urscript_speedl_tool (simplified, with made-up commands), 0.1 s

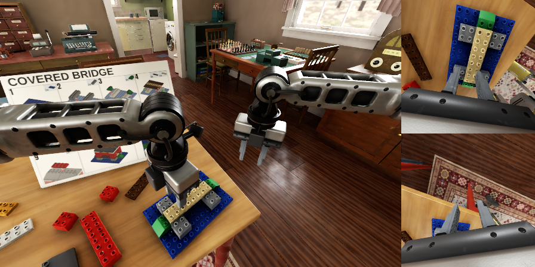R 140 335 320, -1 100 0, 92 0 -40, 38. L -56 341 209, 0 100 0, 67 0 -74, 33. Base. Camera 405, 0 62 79, 100 0 0

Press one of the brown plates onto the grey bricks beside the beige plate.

right: speedl(in_tool([-0.049, -0.090, 0.003, 0.00, 0.00, 0.00]), a=5)
right: rq_move(166)
left: speedl(in_tool([-0.213, -0.100, -0.002, 0.02, 0.01, 0.14]), a=5)
left: rq_move(180)
set_base([0.000, 0.000, 0.00])
